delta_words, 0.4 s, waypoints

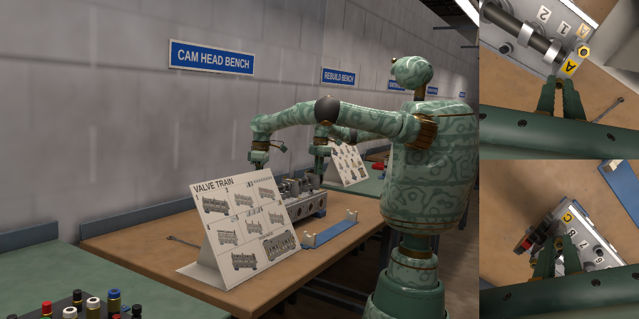R 368 341 1877, 0 100 0, 39 0 -92, 12. L 91 340 1583, 0 100 0, -27 0 -96, 12. Base. Camera 534, 1 16 99, 100 -6 0

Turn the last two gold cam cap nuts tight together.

R left 1 ccw 1 open 15 L up 1 tipaway 0 open 15 B500500500
